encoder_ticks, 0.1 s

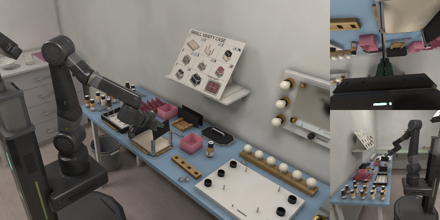R joints 55 10 104 63 47 -92, 394 -275 158, 81 -2 -58, 2 100 0, 2. Torso joints 245. Base. Camera -386 -1127 908, 60 63 -50, 73 -69 0
2674,2163,3234,2764,2588,1005,2,245,0,0,2048

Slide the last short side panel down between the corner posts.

2660,2165,3231,2732,2579,1040,0,245,0,0,2048
